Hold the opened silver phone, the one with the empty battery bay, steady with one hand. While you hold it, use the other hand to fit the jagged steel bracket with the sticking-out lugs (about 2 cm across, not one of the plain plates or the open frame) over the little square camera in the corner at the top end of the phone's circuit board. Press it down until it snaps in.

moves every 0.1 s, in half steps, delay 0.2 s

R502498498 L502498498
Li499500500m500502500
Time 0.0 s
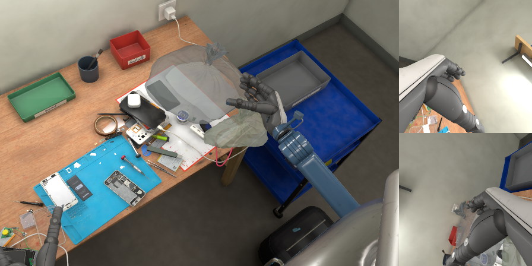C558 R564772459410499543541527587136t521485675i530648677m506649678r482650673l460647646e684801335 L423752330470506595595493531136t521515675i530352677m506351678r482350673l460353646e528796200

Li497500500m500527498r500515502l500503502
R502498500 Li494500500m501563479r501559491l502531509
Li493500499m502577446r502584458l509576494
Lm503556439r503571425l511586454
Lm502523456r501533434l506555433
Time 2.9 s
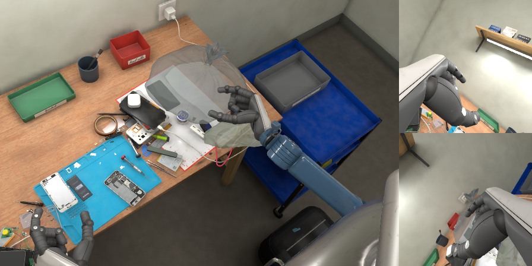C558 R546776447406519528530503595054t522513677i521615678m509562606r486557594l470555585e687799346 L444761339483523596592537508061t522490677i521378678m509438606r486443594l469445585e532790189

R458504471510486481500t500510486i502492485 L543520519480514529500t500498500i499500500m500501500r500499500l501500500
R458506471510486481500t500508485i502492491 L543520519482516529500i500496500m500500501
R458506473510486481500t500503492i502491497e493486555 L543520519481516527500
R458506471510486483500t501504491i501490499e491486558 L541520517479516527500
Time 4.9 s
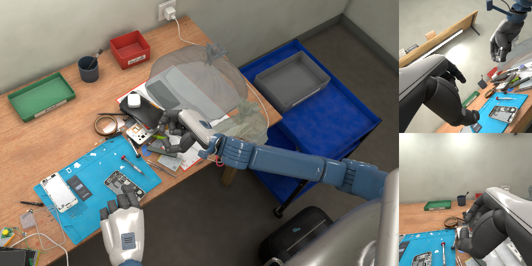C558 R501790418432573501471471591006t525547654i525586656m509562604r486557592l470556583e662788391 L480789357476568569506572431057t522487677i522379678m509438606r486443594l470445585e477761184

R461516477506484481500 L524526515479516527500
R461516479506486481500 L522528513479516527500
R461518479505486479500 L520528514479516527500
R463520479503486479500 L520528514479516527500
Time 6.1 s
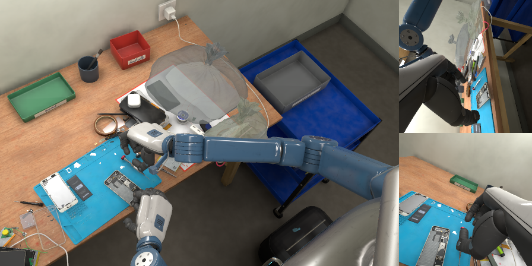C558 R478808407471596493435485574009t524545654i525588656m509562606r486557594l470555585e628777404 L489809365449570549449522417057t522487677i522379678m509438606r486443594l470445585e452753213

R482528498498490486500 L507522507484510518500
R488522502497494490500 L507516505488508514500
R496512499 L504508503493504507500
R502502498500498498500 L504502499498502502500
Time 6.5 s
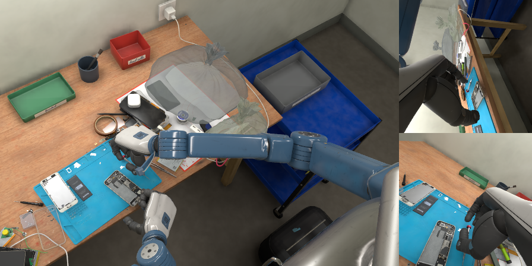C558 R474815406484598490428495569009t524545654i525588656m509562606r486557594l470555585e618774405 L490814366442567546440503420057t522487677i522379678m509438606r486443594l470445585e450754222

L502498498
hold
R502498500
hold
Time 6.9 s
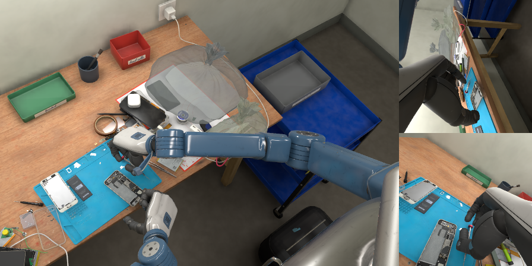C558 R473816406486598489427497568009t524545654i525588656m509562606r486557594l470555585e616773405 L490815367441566546439500421057t522487677i522379678m509438606r486443594l470445585e449755224

hold
L504496499
R504496499
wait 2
R502500502 L501498504
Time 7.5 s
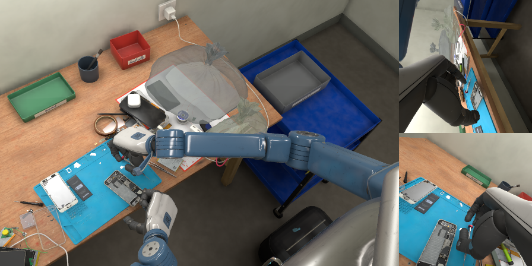C558 R473816406486598490427497568009t524545654i525588656m509562606r486557594l470555585e616773405 L490815367441567546439500421057t522487677i522379678m509438606r486443594l470445585e449755224

R501508504498500502500 L495502521t500498500i500502500e493500525
R499516506 L487506538t500493500i500507500m500500498r500500498l500500498
R499522510496498503500 L482512549t500498500i500501500m500501500r500501500l500499500
R499522508496496503500e504498503 L482516551t500501500m500500501r500500501l500500501
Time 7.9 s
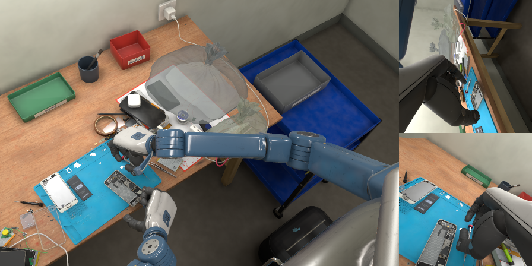C558 R473817406485598489427497568009t524545654i525588656m509562606r486557594l470555585e616773405 L489816369441566546439500421056t522486677i522380678m509438605r486443594l470445585e449755226

R501524508496498503500 L484522547500500500500m500500501r500500501l500500501
R501524506497498504500 L487530540
R499524508497498504500 L493534525t500501500
R499524508496498503500 L498530514
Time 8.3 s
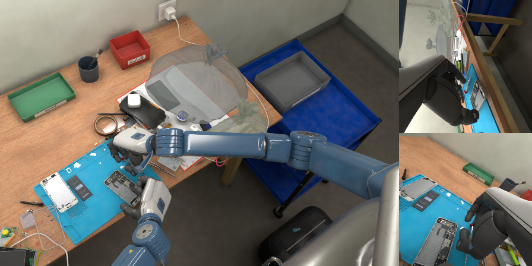C558 R472823408484598486426498567009t524545654i525588656m509562606r486557594l470555585e617774405 L485820380441567545439500421055t522486677i522381678m509438606r486443594l470444585e449757234

R499522506496498503500 L501522504
R501524506496498503500 L502514500
R501520508496498503500 L504510497
R501514506 L504508497
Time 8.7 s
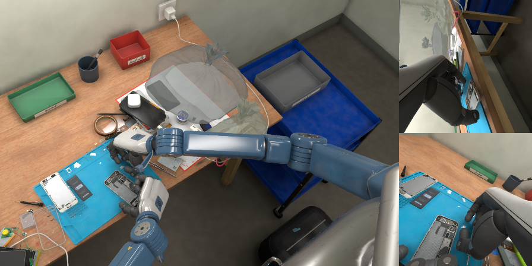C558 R472828409483597483424498565009t524545654i525588656m509562606r486557594l470555585e618775404 L484826383441567545439500421055t522486677i522381678m509438606r486443594l470444585e451761237

L502506500
R502500500500500502500 L502506500
hold
hold
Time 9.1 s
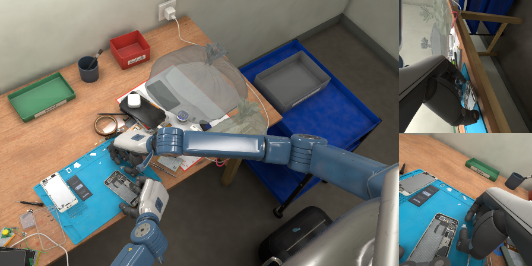C558 R471831410483597481424499565009t524545654i525588656m509562606r486557594l470555585e618775403 L484828383441567546439500421055t521486677i522381678m509438606r486443594l470444585e452762236

hold
Lt501499500i500502500
Lt501495500i500505500
L502502500t501492500i500508500
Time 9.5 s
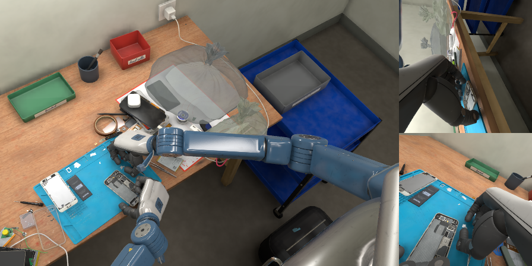C558 R471831410482597481424498565009t524545654i525588656m509562606r486557594l470555585e619775403 L484828383441566546439500421056t520486677i521381678m509438606r486443594l470444585e452762236

Lt501488500i500511500
Lt502489500i501512500
Lt502489500i501512500
Lt502490500i501511500
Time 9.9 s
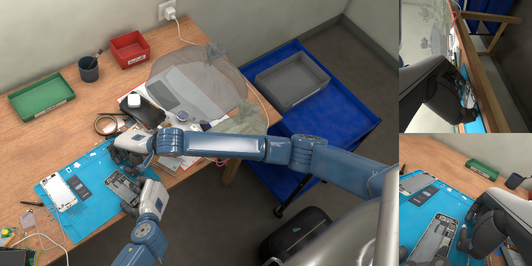C558 R471831410482597481424498565009t524545654i525588656m509562606r486557594l470555585e619775403 L484829383441566546439500421044t519479677i521388678m509438606r486443594l470444585e452762236

Lt502501500i501502500
Lt502497499i501505499m500500497r500499497l501500498
Lm500501495r500500496l501500496
Lt502494499i501508499m500500495r500500496
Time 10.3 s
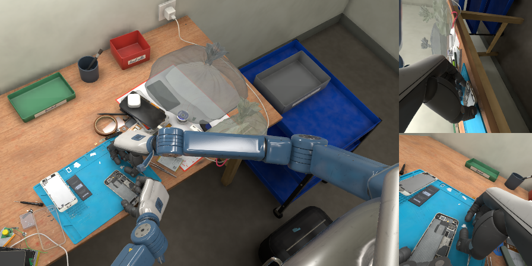C558 R471831410482597481424498565009t524545654i525588656m509562606r486557594l470555585e619775403 L484828383441566546439500421039t519476677i521393679m509438605r486443594l470444585e452762236

Lm500500495r500500496l501499496
Lm500500496r500500496l501499496
Lm500500496r500499496
Lm500499497l500499497
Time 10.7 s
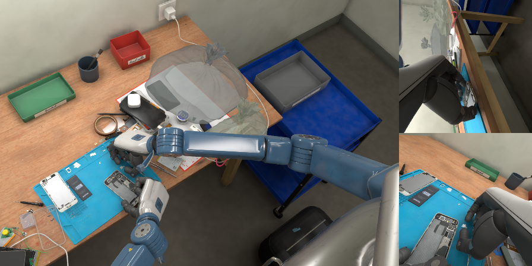C558 R471831410482597481424498565009t524545654i525588656m509562606r486557594l470555585e619775403 L484829383441566546439500421038t519476676i521394678m509438599r486443588l470444580e452762236

Lm500499497r499498498
hold
hold
R496498503500490500500
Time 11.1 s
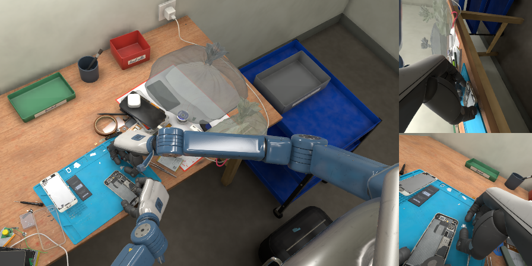C558 R471831410482597481424498565009t524545654i525588656m509562606r486557594l470555585e619775403 L484829383441566546439500421039t519476676i521394678m509438594r486442585l470442576e452762236

R492500503500480500500
R491500505500476502500
R493502505500478502500
R497504504500486502500
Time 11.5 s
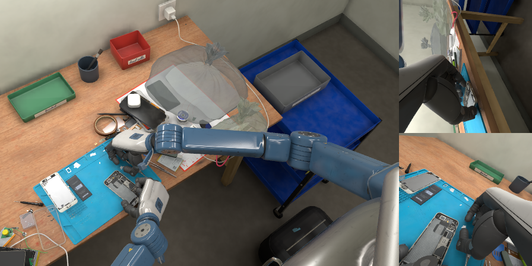C558 R470832411484597480418499557009t524545654i525588656m509562606r486557594l470555585e618774405 L484829383441566546439500421039t519476676i521394678m509438594r486441585l470442576e452762236

R500506500
R504510497
R504512499
hold
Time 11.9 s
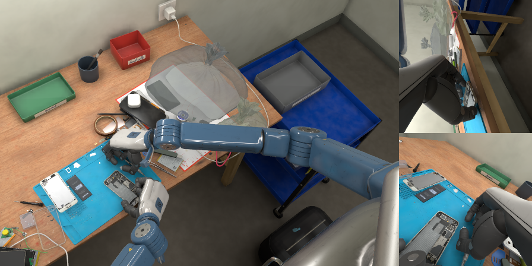C558 R469832411485597479414498550008t525546654i525588656m509562606r486557594l470555585e617771407 L484829383441566546439500421039t520476676i521394678m509438594r486441585l470442576e452762236

R504512497t499500502
Ri499500501
Rt499499503
hold
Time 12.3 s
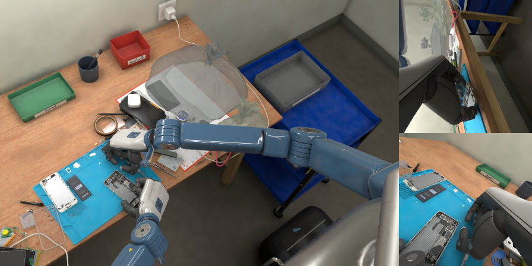C558 R469832411485597479414498550008t525546653i525588656m509562606r486557594l470555585e616771407 L484829383441566546439500421039t519476676i521394678m509438594r486441585l470442576e452762236

R504508499
R504498499e497494504
R504490497500500500500
R505490493t499498502i500499500
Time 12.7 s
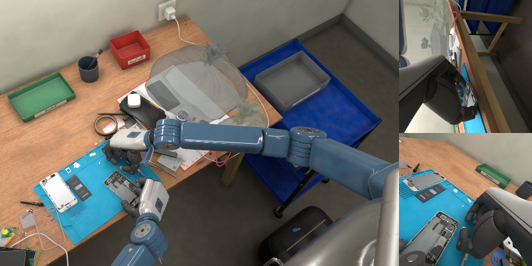C558 R469832411485597479414498550008t525546654i525588657m509562606r486557594l470555585e616771407 L484829383441566546439500421039t519476676i521394678m509438594r486441585l470442576e452762236

R505494493t500499500
R506500497t500500499
R504504499
R504506499
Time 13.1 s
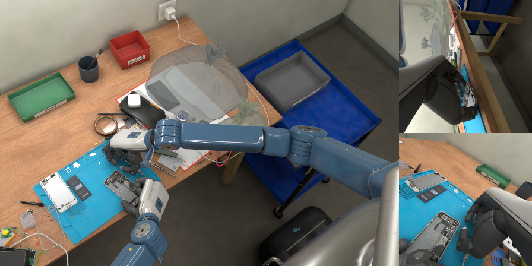C558 R470831410486597479414498550009t524545656i525588657m509562606r486557594l470555585e617770408 L484829383441566546439500421039t519476676i521394678m509438594r486441585l470442576e452762236

R502504500t500500499
hold
R502502500
hold
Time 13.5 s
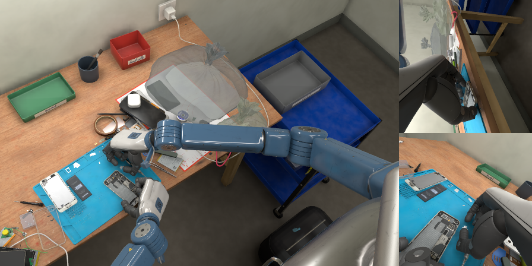C558 R470832410485597479414498550008t524545654i525588657m509562606r486557594l470555585e617771408 L484829383441566546439500421039t519476676i521394678m509438594r486441585l470442576e452762236

hold
hold
Rt500500501
R502504500t500501501i500498500
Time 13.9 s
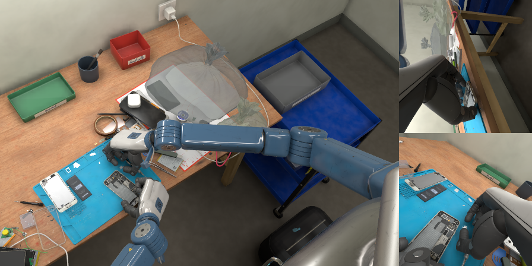C558 R470832410485597479414498550008t524545654i525588657m509562606r486557594l470555585e617771407 L484829383441566546439500421039t519476676i521394678m509438594r486441585l470442576e452762236

Rt500505501i501495500
hold
Rt500504500i501495500
Rt500503500i500495500
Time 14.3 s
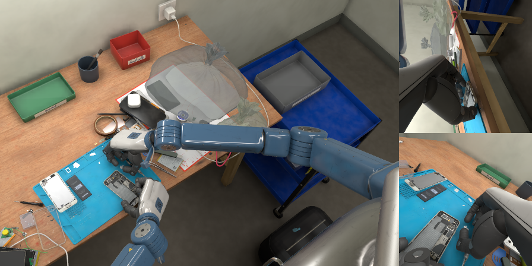C558 R470832410485597479414498550005t525547655i525585657m509562606r486557594l470555585e617771407 L484829383441566546439500421039t519476676i521394678m509438594r486441585l470442576e452762236

R502504500i500495500
Rt499503500i500495500
Rt500504500i501495500
Ri501495500
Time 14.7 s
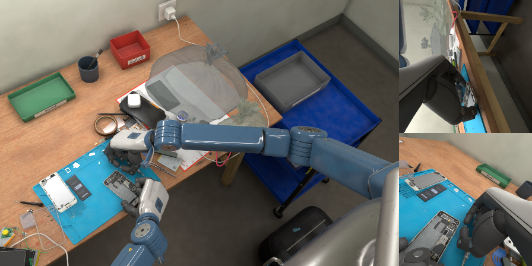C558 R470832410486597479414498550000t525550654i526580657m509562606r486557594l470555585e617771407 L484829383441566546439500421039t519476676i521394678m509438594r486441585l470442576e452762236

Rt500504501
Rt500504501
Rt500501499i500498498m500500499r500500499l500500499
Ri500497498m500500496r500501496l501501497
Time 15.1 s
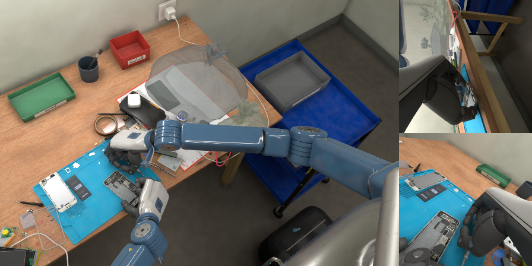C558 R470832410485597479414498550000t525552655i527576658m509562606r486557594l470555585e617771407 L484829383441566546439500421039t519476676i521394678m509438594r486441585l470442576e452762236

Rm500499495r500500496l501500496
Rm500500495r500500496l501501496
Rm500500496r500501496l500501497
hold
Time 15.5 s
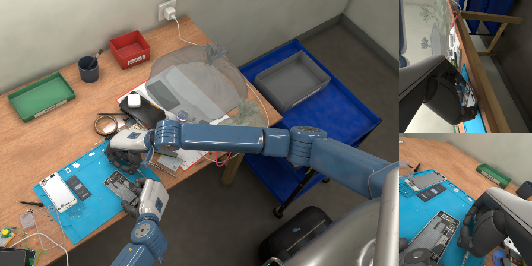C558 R469832410485597479414498550000t525552654i526576657m509561601r486557590l470556582e617771407 L484829383441566546439500421039t519476676i521394678m509438594r486441585l470442576e452762236

hold
R504498499m500500498l500500499
R504492499
R504484499
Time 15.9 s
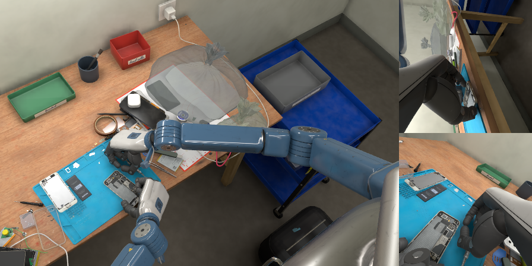C558 R469832410485597479414498550000t525552654i526576657m509562598r486558587l470557579e617771407 L484829383441566546439500421039t519476676i521394678m509438594r486441585l470442576e452762236

R502478498500502500500r500501499
R497478492500510500500
R492482483500520500500
R487490478500524500500
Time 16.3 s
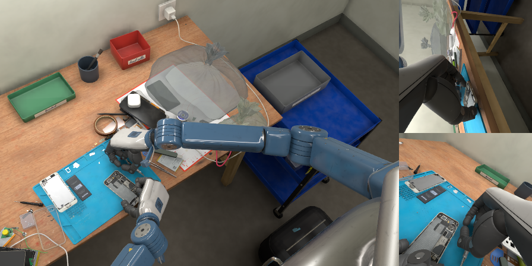C558 R470829410485597479414498552000t525551654i526575657m509562597r486559586l469557578e617770408 L484829383441566546439500421039t519476676i521394678m509438594r486441585l470442576e452762236

R484496474500522500500
R487504479500520500500
R492510485500518500500
R499508492
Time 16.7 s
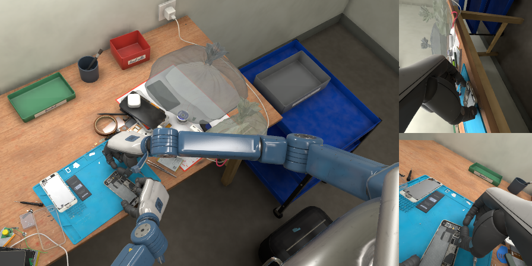C558 R466828406482596481424498565000t525551654i526575657m509562597r486559586l469557578e614774403 L484829383441566546439500421039t519476676i521394678m509438594r486441585l470442576e452762236

R500500498502504500500
R502498500
hold
hold
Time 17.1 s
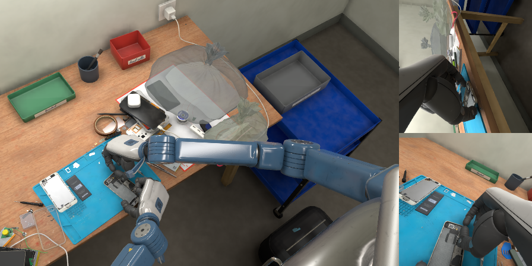C558 R465829405481597483428498570000t525551654i526575657m509562597r486559586l469557578e613777399 L484829383441566546439500421039t519476676i521394678m509438594r486441585l470442576e452762236

hold
hold
R504498497
hold
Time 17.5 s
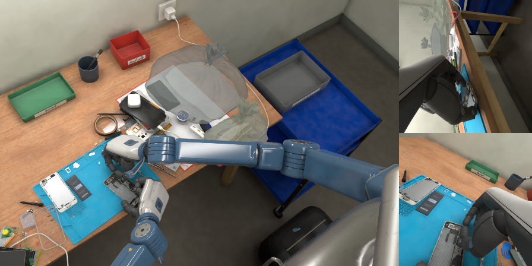C558 R465829405481597483428498570000t525551654i526575657m509562597r486559586l469557578e612777399 L484829383441566546439500421039t519476676i521394678m509438594r486441585l470442576e452762236

hold
hold
hold
hold
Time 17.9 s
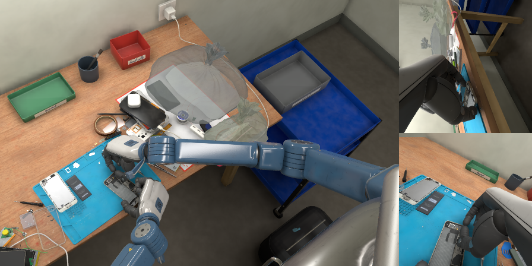C558 R466829405481597483428498570000t525551654i526575657m509562597r486559586l469557578e612777399 L484829383441566546439500421039t519476676i521394678m509438594r486441585l470442576e452762236

hold
hold
hold
hold
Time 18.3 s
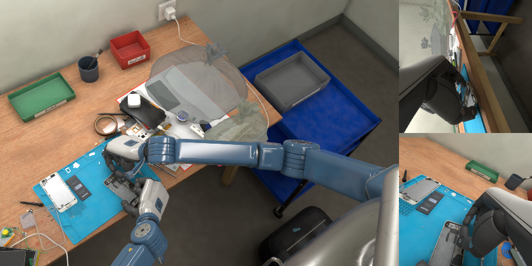C558 R466829405481597483428498570000t525551654i526575657m509562597r486559586l469557578e612777399 L484829383441566546439500421039t519476676i521394678m509438594r486441585l470442576e452762236

hold
hold
hold
hold
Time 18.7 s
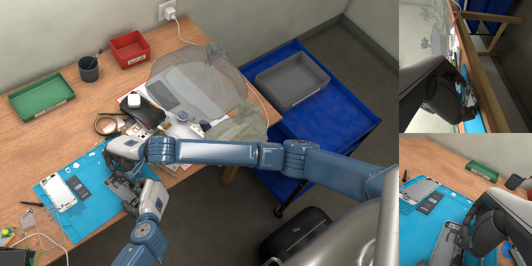C558 R466829405481597483428498570000t525551654i526575657m509562597r486559586l469557578e612777399 L484829383441566546439500421039t519476676i521394678m509438594r486441585l470442576e452762236

hold
hold
hold
hold
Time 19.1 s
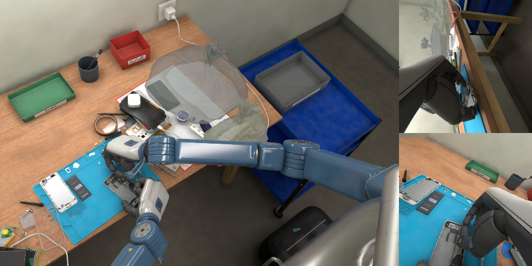C558 R466829405481597483428498570000t525551654i526575657m509562597r486559586l469557578e612777399 L484829383441566546439500421039t519476676i521394678m509438594r486441585l470442576e452762236

hold
hold
hold
hold
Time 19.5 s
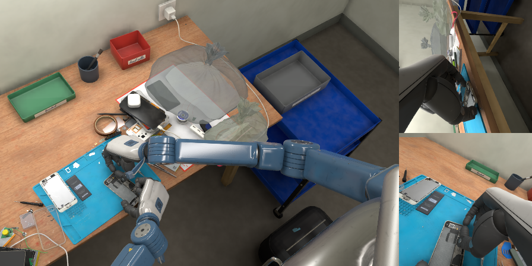C558 R466829405481597483428498570000t525551654i526575657m509562597r486559586l469557578e612777399 L484829383441566546439500421039t519476676i521394678m509438594r486441585l470442576e452762236

hold
hold
hold
hold
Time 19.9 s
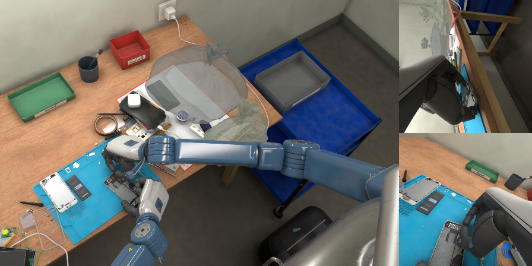C558 R466829405481597483428498570000t525551654i526575657m509562597r486559586l469557578e612777399 L484829383441566546439500421039t519476676i521394678m509438594r486441585l470442576e452762236

hold
hold
R500500502e495494507
R500504502
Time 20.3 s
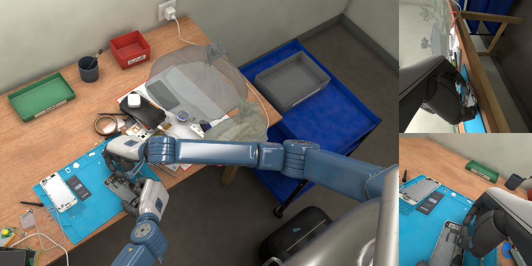C558 R466829405481597483428498570000t525551654i526575657m509562597r486559586l469557578e612777399 L484829383441566546439500421039t519476676i521394678m509438594r486441585l470442576e452762236

R500506502
R502504500
hold
hold
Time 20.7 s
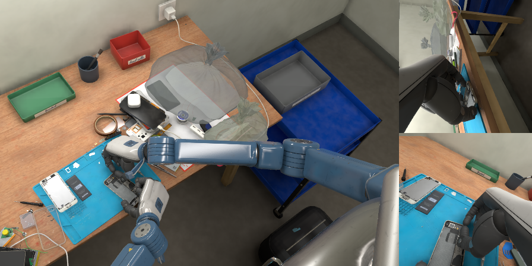C558 R465831405481597483428498570000t525551654i526575657m509562597r486559586l469557578e612777400 L484829383441566546439500421039t519476676i521394678m509438594r486441585l470442576e452762236

R502500500t500502499i500499500
Rt500501500i500499500
Rt500499500i500501500
hold
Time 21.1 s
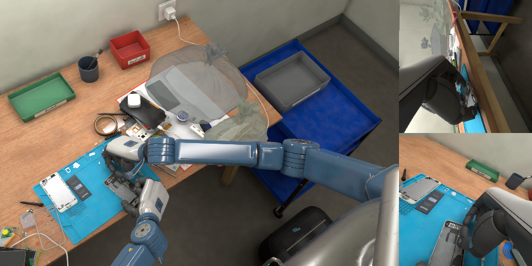C558 R465831405481597483428498570000t525551654i527575656m509562597r486559586l469557578e612777399 L484829383441566546439500421039t519476676i521394678m509438594r486441585l470442576e452762236

Rt500498500i500502500
Ri499503501
Rt500496500i499506501
Rt500495500i498511501m500500503r500499503l500500502
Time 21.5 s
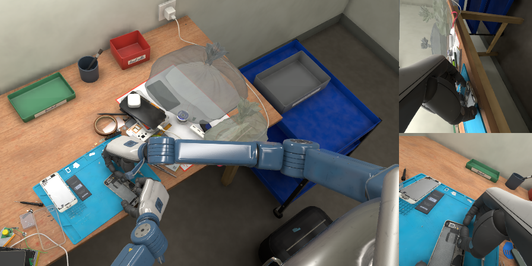C558 R465831405481597483428498570000t525550655i527575656m509562597r486559586l469557578e612777399 L484829383441566546439500421039t519476676i521394678m509438594r486441585l470442576e452762236

Rt500497500i498512501m500499505r500498504
Rt500501500i499508500m500500507r500498504l500500502
R502494500i500501500m500500503r500500503l500500502
R502488500i500498500m500501503r500500503l500500502
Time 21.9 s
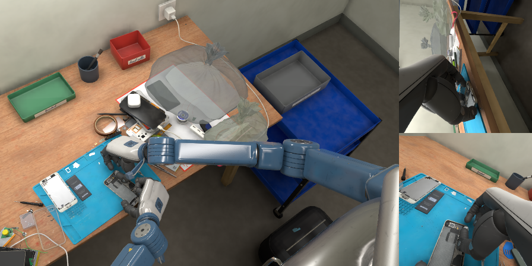C558 R465831405481597483428498570007t524545655i525587657m509561601r486557589l469557580e612777399 L484829383441566546439500421039t519476676i521394678m509438594r486441585l470442576e452762236

R502480500502496500500i500497500l501500502
R504466499510488499500m499500502r499500502
R504458501518478498500l501499501
R507456505522474497500l500499501
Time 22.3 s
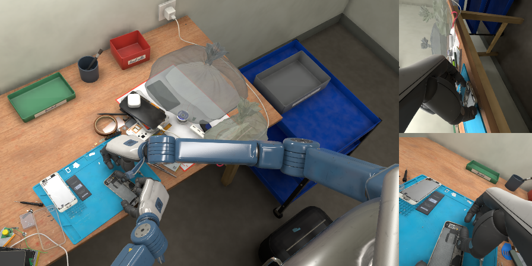C558 R465829405481597484427497568005t525548655i525586657m509562604r486557593l469557582e612776400 L484829383441566546439500421039t519476676i521394678m509438594r486441585l470442576e452762236

R511464509522474497500r500500501l500499501
R514468512520474497500l501499501
R516474514518474496500
R516478518516478498500
